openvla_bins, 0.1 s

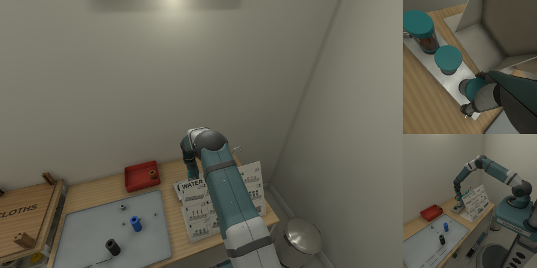R -66 210 1038, -31 30 90, 42 89 -16, 91, tips 13 34 126, 24 135 107, 4 144 110. Base. Camera 940, 0 -78 -62

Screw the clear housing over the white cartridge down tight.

128 127 127 128 125 126 255 128 125 128 128 128 128 128 128 128 128 128 128
